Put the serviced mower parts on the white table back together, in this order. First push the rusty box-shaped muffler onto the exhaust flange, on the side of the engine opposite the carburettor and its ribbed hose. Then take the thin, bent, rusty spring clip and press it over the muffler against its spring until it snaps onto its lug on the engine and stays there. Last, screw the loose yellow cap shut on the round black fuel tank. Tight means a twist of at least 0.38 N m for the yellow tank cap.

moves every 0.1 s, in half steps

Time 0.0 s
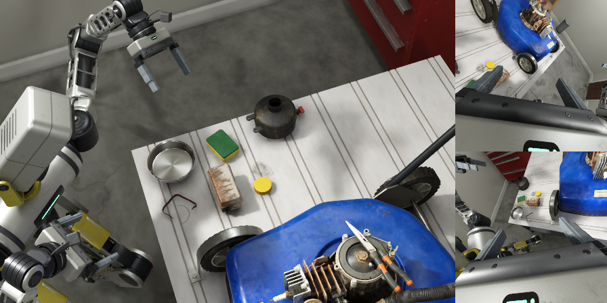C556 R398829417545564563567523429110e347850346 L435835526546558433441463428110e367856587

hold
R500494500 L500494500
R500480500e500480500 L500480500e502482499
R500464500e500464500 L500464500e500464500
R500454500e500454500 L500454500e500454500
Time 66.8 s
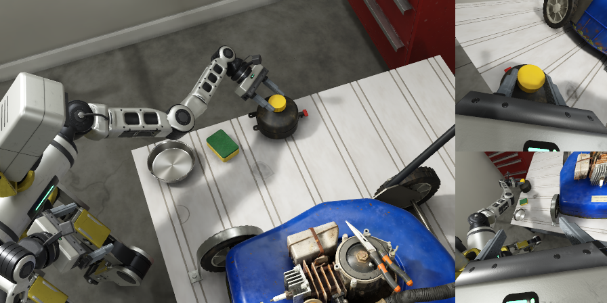C556 R398818417545564563567523429110e347839346 L503924573571553453445500417052e430888534

L495514494502536504500
hold
hold
hold
L496510497502502504515
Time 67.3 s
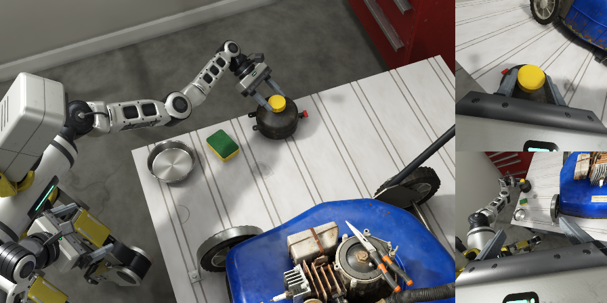C556 R398818417545564563567523429110e347839346 L502924573566553446437500423052e428884543

L498506496502498504500
L505500497503478501500
L511494499502456499500
L511498499500442500500
L506500504500434500500
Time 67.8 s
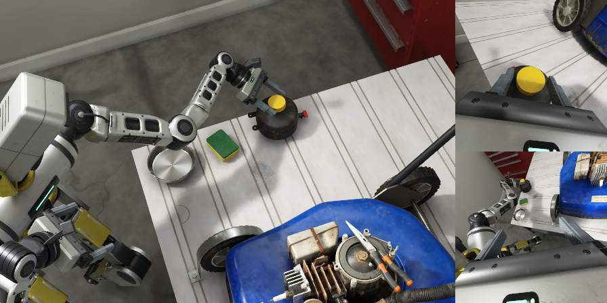C556 R398818418545564562567523429110e347839346 L504925573579554471465500406067e431889526

L503500505500428500500
L501500506500424500500
L501500506501422502500
L499500507501422502500
L499500507500422500500
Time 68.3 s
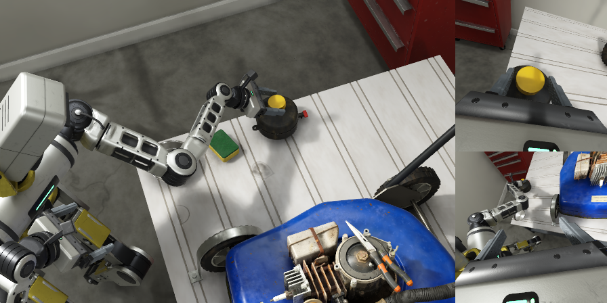C556 R398818417545564563567523429110e347839346 L504924574579554529534500406067e432886495

L497502508500422500500
L497502508500424500500
L496500506501430502500
L498498505501436502500
Re500500500 L503494501502440499500e539372568
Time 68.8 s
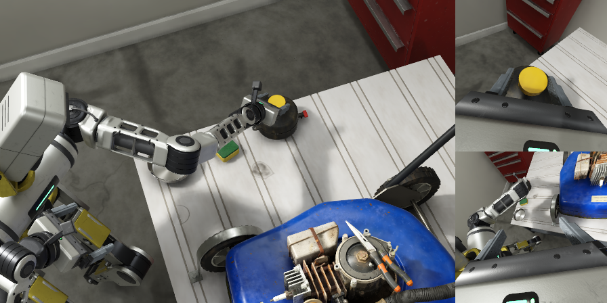C556 R398818417545564563567523429110e347839346 L503925576546554571584500446067e438860488

L505494497501440497500e526426574
Re500500500 L497498499500438500500e515484564
L493500504498442501500e508524552
L493502504498446501500e502550548
L494502501499458503500e501558547
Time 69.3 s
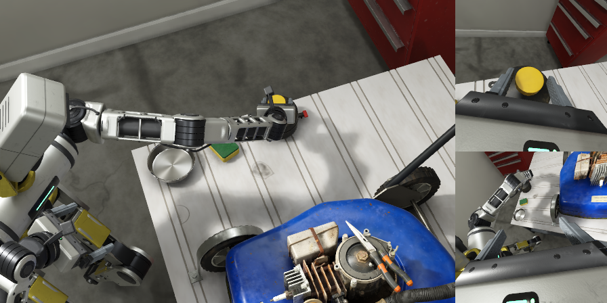C556 R398818417545564563567523429110e347839347 L502924576505554584600500495067e443856503

L495502498499478503500
L497500499500494500500
hold
hold
L501500502500500500460
L500500500500500500460
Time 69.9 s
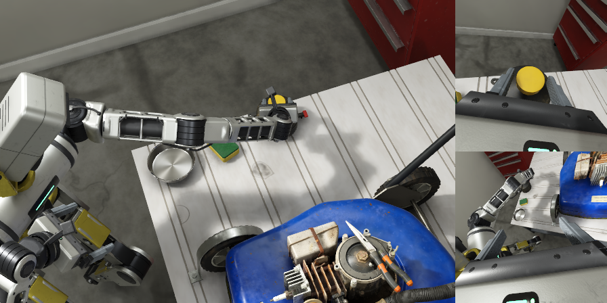C556 R398818417545564563567523429110e347839346 L502924576499554584600500500053e442860507

L500500500500500500460
L500500500500500500490
L500500500500500500490
L500500500500502500490
hold
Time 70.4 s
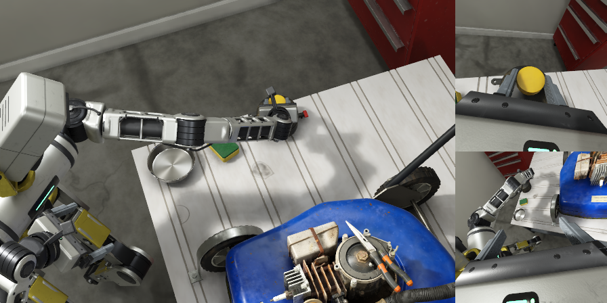C556 R398818417545564563567523429110e347839346 L502924576500554584600500500052e442860507

L500500500500500500500
hold
hold
hold
L500508500500502500500
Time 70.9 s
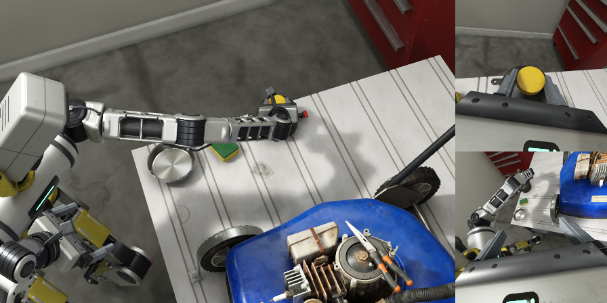C556 R398818417545564563567523429110e347839346 L502924576500554584600500500052e442860507

L500512500500508500500
L502514499500520500500e498496465
L503516501500530500500e494492447
L504514500498536501500e493494445
L502514499498538501500e493490454
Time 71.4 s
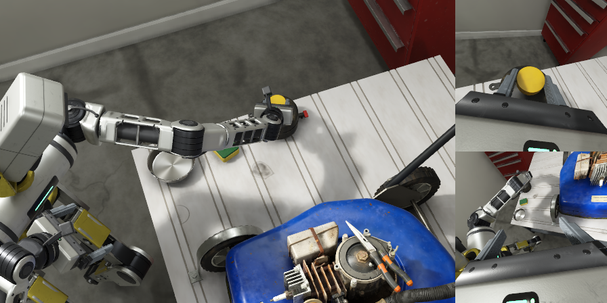C556 R397818417545564563567523429110e347839346 L502924576517554583598500480052e441857497

L502514499498526501500e496498475
Le499504494
hold
hold
L502514499498518501500
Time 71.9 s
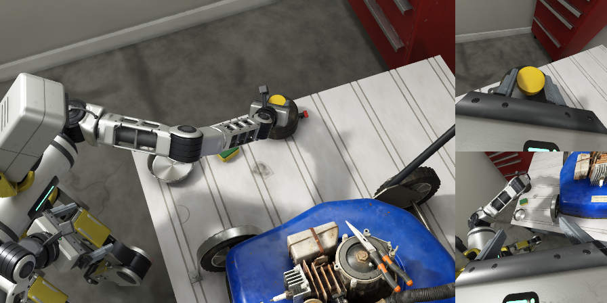C556 R398818417545564563567523429110e347839347 L502924576526553580595500469052e441857493

L502514499498534501500
L501514497498540501500
L501514497498540501500
L501514497498540501500
L501514497499540503500
